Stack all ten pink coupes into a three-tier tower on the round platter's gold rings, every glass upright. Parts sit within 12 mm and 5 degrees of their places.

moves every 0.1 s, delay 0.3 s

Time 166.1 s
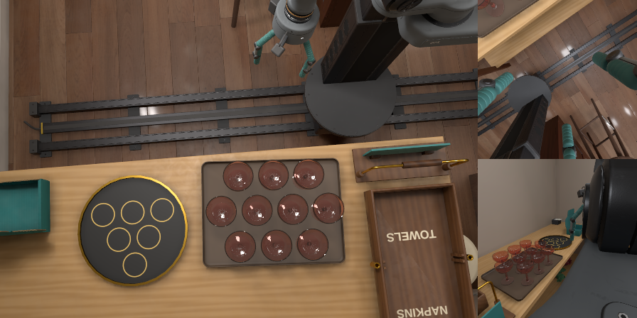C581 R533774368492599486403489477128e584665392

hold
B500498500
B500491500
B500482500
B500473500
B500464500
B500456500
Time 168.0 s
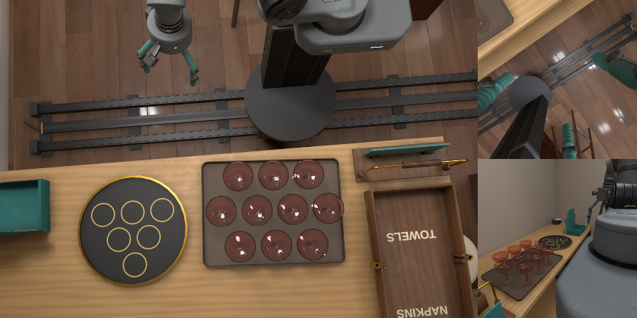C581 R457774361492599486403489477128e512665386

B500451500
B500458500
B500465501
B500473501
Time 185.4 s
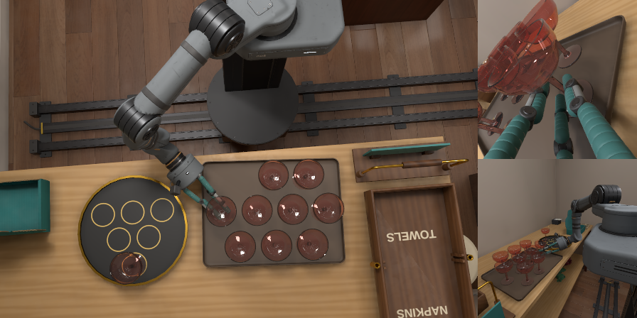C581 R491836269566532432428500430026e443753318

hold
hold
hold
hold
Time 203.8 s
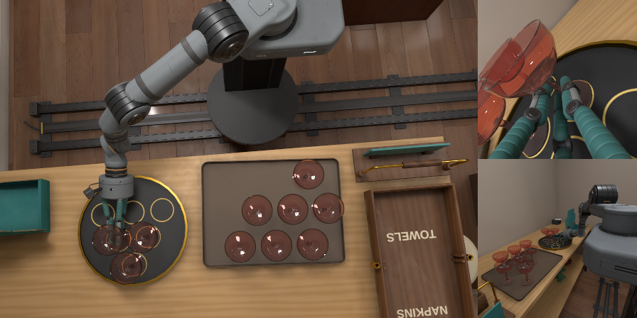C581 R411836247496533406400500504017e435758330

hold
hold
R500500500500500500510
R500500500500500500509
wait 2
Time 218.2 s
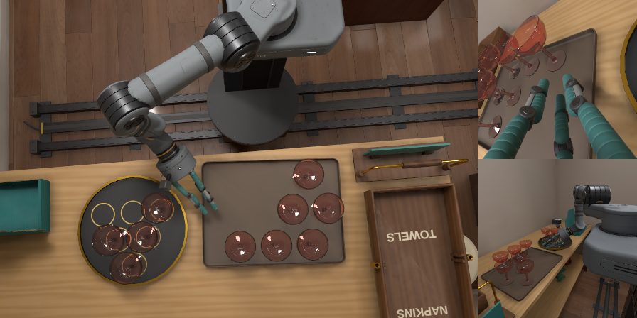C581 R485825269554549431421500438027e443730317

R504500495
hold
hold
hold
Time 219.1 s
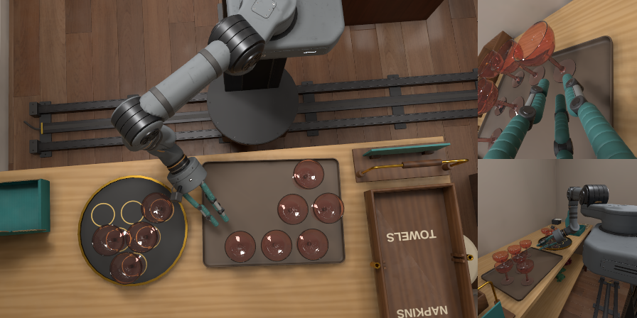C581 R490827263555545430421500438027e448735312

R523514472495500496500
R520511475497501497500
R515508480
R511504486
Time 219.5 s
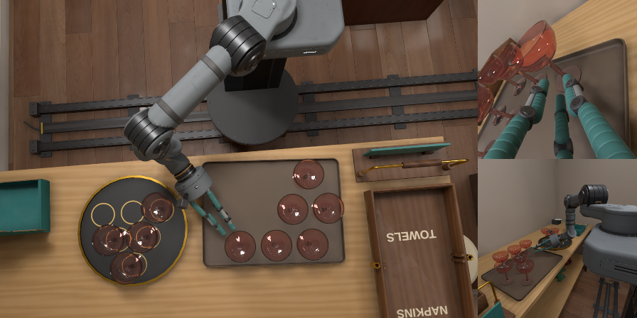C581 R497832253559534427422500438027e456749306

R508503490
R505502493
R504501495
hold
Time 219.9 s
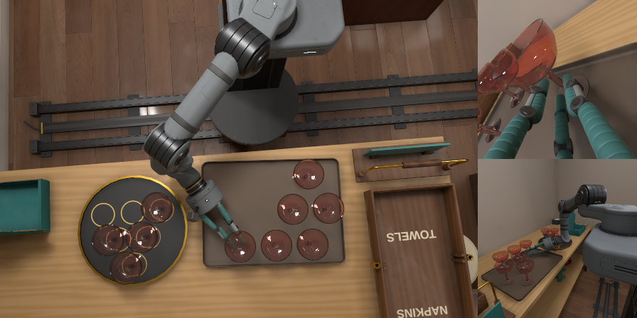C581 R504835245559532426421500438027e463753302

hold
hold
R499500500500500500473
hold
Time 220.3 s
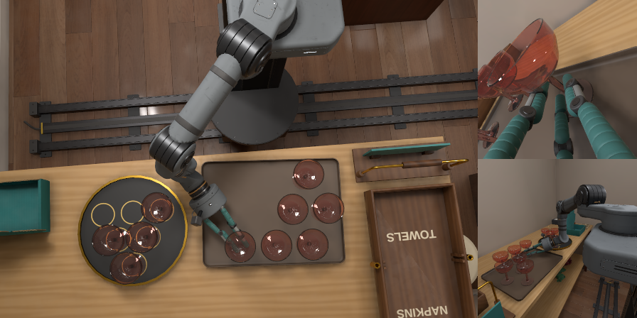C581 R505836244558532425421500438027e464753301

hold
hold
hold
hold
hold
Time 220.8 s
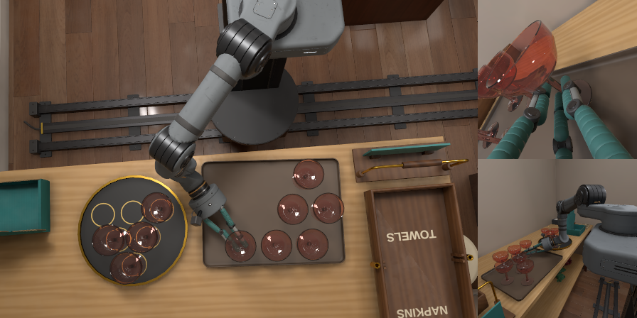C581 R505836244558532425421500439018e464753301

hold
hold
hold
hold
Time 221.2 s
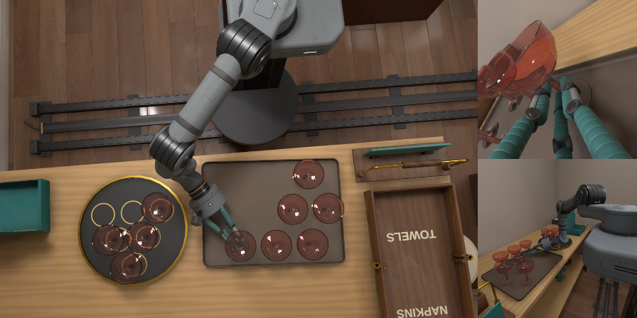C581 R505836244558532425421500439017e464753301

hold
R499495500
R497489501
R491481503
R485474506499501500500
R478466510499503500500
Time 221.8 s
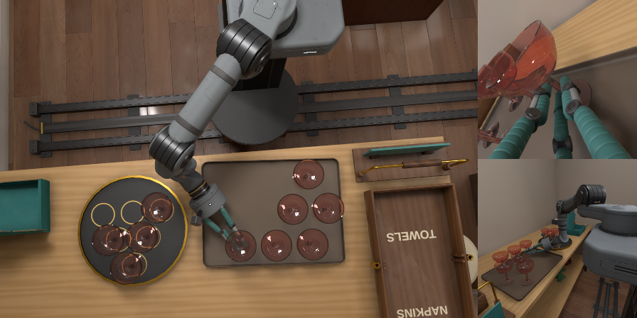C581 R505835244558532425421500438017e464752301

R472461512499503500500
R466461515500504499500
R463463518500504499500
R460465520499505499500
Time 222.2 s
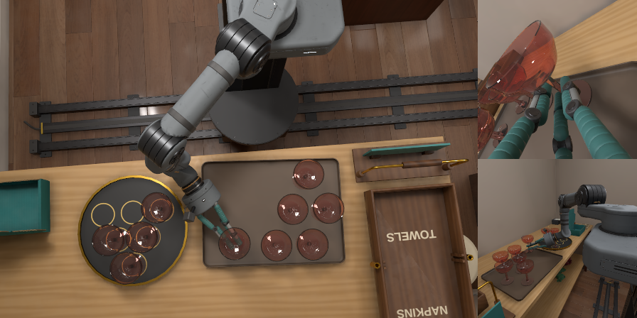C581 R499825246556533424420499441017e459741303

R459468521499506499500
R458473523499506499500
R457477524499506500500
R455481526500507500500
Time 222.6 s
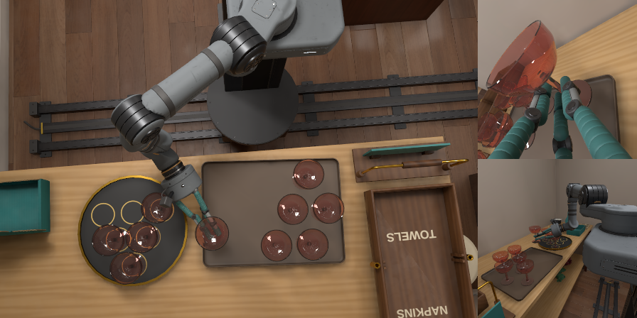C581 R481807255550533419415500448017e445722317

R453485528500508500500
R454490528500508500500
R453493528500508500500
R452497528500508500500
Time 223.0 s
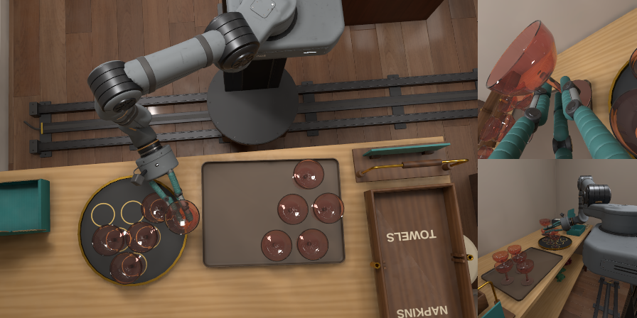C581 R462797266541533415410500457017e435714333

R451502528499509500500e477505536
R452508526499509500500
R453513523500510500500
R459519515500509500500
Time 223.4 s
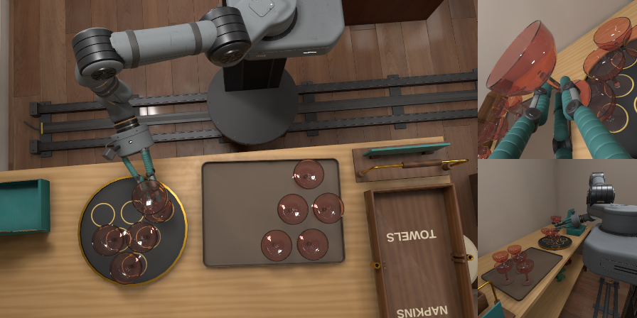C581 R442795279530533410405500468017e427713349

R467526507500508500500
R476531498501507500500
R483535490501507501500
R492538481501506501500
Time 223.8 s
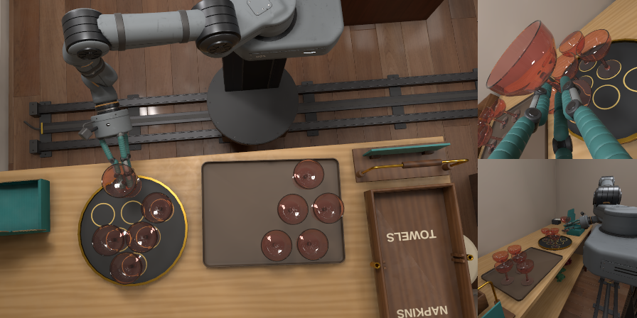C581 R423802287518532407402500480017e420723358

R500539475501504501500
R506535474501503500500
R507527477
R506518484
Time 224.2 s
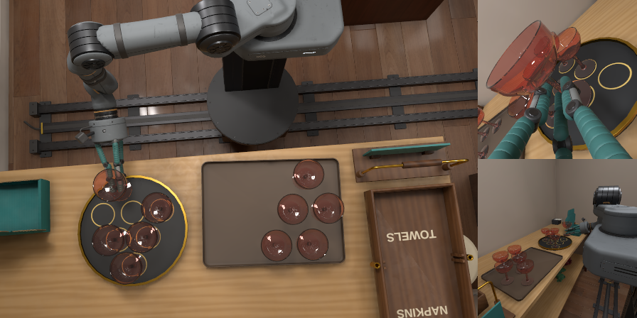C581 R417817282511532406401500489017e420738353

R505511490
R503505495
hold
hold
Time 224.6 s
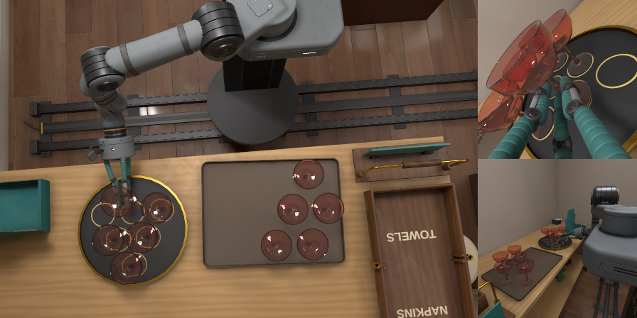C581 R419828274509532406400500491017e424747346

hold
hold
hold
R501499500
hold
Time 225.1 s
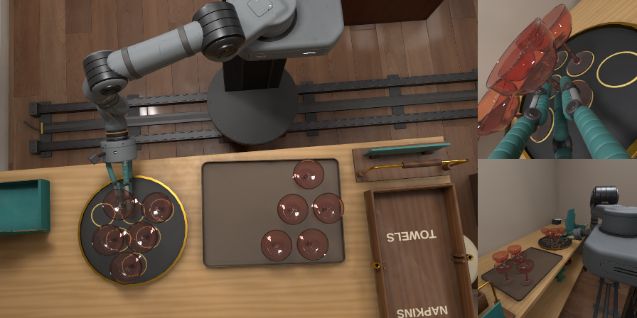C581 R419829273509533406400500491017e424747346

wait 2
R500501500
R501502498
R502503497
R502503497
R501504497500501501500
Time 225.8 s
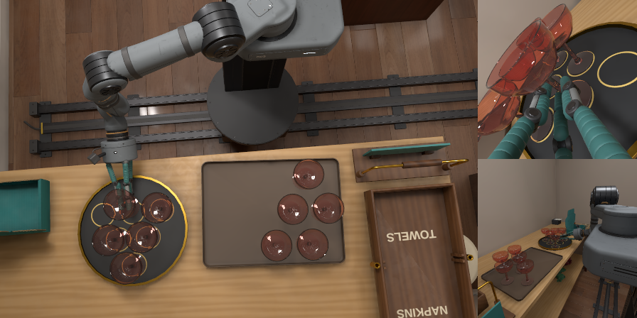C581 R419829273509533406400500491017e424747345

R501504497
R502504498
R501503498
R501503498
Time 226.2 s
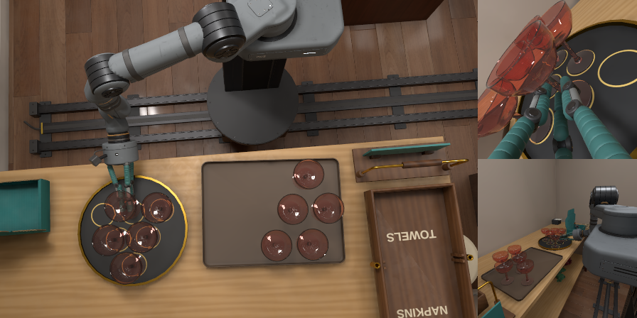C581 R420830272508533406400500491017e425748344

R501503497
R501504497
R501504498
R501504499
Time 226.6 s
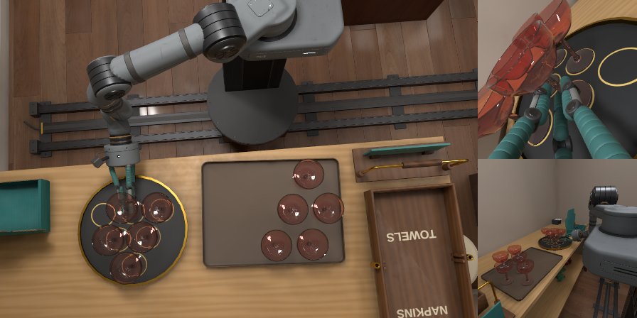C581 R420832271508533406400499492017e426750343

R501503499
R500503500
R500502500
R500502501
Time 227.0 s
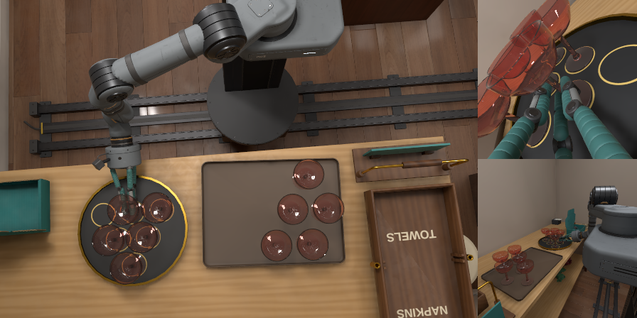C581 R421834270508533406400500492017e426752343

R500502500
hold
R500500500
hold
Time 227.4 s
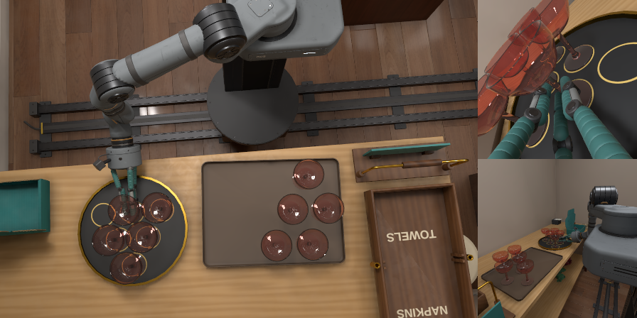C581 R421835270508533406400499492017e427753343

hold
hold
hold
hold
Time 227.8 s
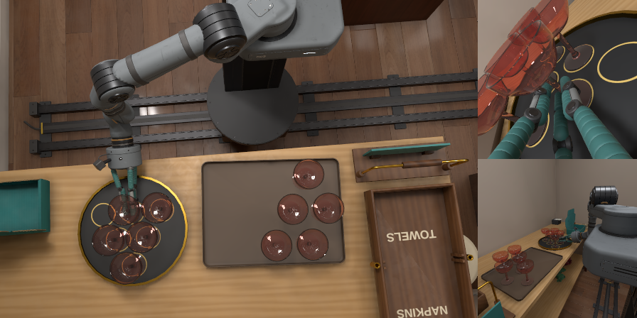C581 R421835270508533406400500492017e427753343

R500500500500500500510
hold
hold
hold
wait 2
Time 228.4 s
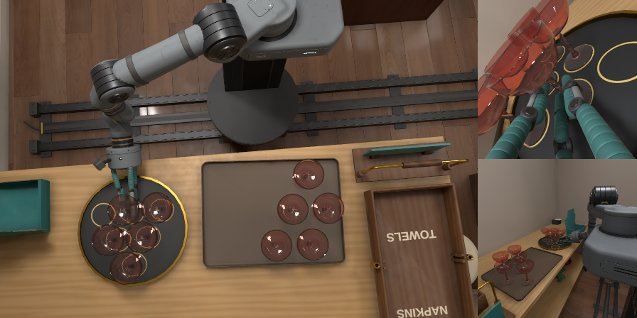C581 R421835270508533406400500492027e427753343

R500499505
R501497511
R500495520
R502494526501499500500
R511492529503496500500
R523491530506493500500
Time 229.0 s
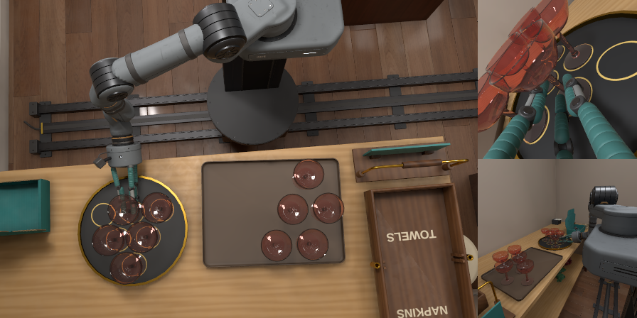C581 R421834273508533406400499492027e425752346

R536491527509489501500
R547491523510485502500
R554491516509483502500
R557492510508483502500
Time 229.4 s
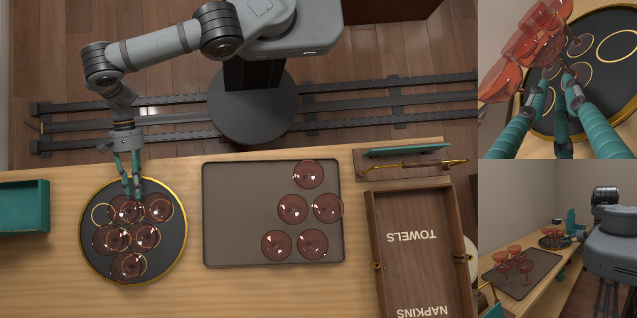C581 R428831285513539409401500486027e421741353

R558494504507483502500
R558495499506482502500
R557496495504482501500
R557497493502483501500
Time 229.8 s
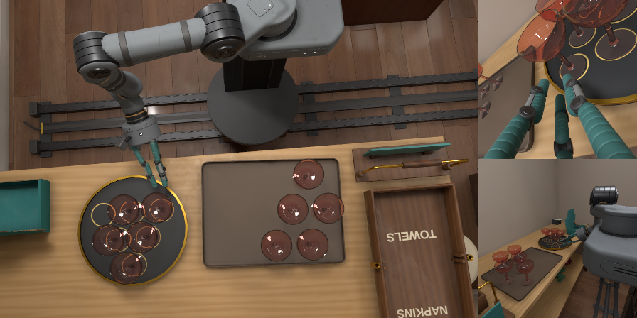C581 R448827291529550418406500466027e423732350

R557498492500484500500
R557499492500484499500
R556500492499485499500
R556500492498485498500
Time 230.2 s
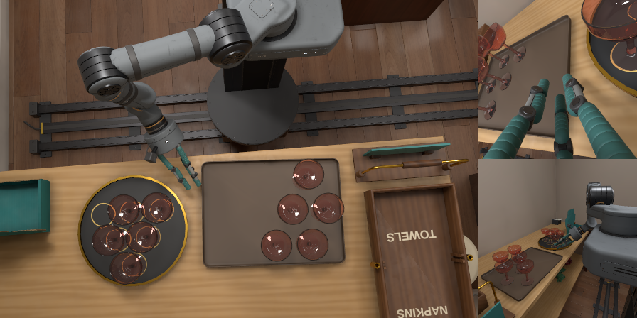C581 R475825289548556432419500442027e432726333

R555501492498486497500
R553501493497487496500
R547501495497489496500
R539502497498491497500
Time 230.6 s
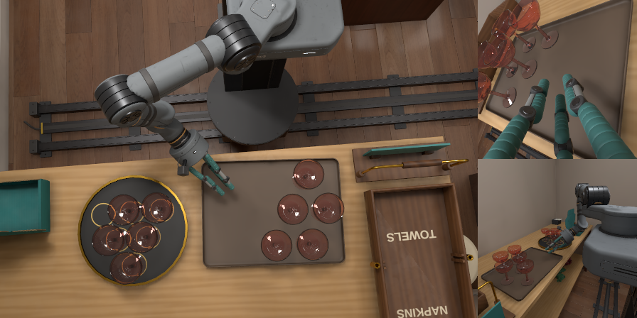C581 R497825286562554443432500427027e441728321

R526502499498494498500
R516501499498497498500
R507500500
R502500500
